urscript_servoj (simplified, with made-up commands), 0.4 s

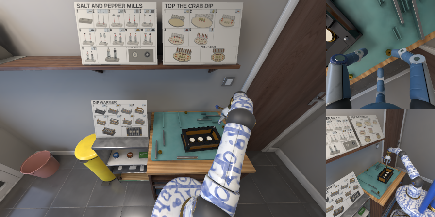R joints 31 56 -4 53 7 66 27, 601 -337 120, 10 0 -100, 45 -89 5, 60, tips 0 -42 147, 31 18 146, -31 18 146. Torso joints 581. Base. Camera 25 149 755, 76 -1 -65, -2 -100 0
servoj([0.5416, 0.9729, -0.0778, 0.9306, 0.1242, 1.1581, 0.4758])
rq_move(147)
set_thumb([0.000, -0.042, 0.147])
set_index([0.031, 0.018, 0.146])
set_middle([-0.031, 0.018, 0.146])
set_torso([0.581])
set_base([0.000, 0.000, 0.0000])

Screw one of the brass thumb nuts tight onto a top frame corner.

servoj([0.6012, 1.2196, -0.0607, 0.6320, 0.1281, 1.1907, 0.3914])
rq_move(146)
set_thumb([0.000, -0.039, 0.147])
set_index([0.033, 0.020, 0.147])
set_middle([-0.034, 0.019, 0.147])
